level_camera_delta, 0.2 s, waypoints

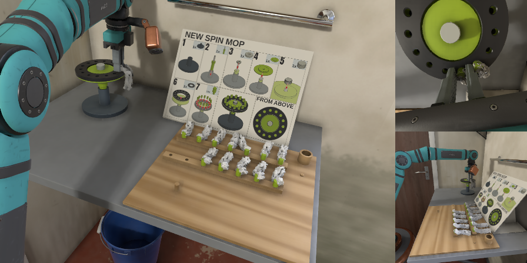R -228 385 918, -5 100 1, 16 0 99, 17. Camera 545, 4 56 83, 100 -7 0

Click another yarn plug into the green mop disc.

R501495500500500500511
